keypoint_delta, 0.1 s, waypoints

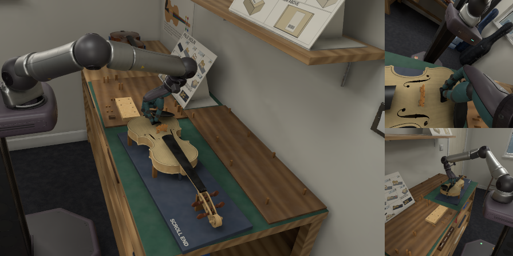R -100 637 1112, 0 100 0, -100 0 5, 4, tips 15 36 126, 24 51 126, 6 58 126, -10 40 66, -22 39 59. Base. Camera 775, 4 52 86, 100 -8 0

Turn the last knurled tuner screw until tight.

R499502498489500489508500512t501512496i499497499m500493498r500500497l501500497 B500501500
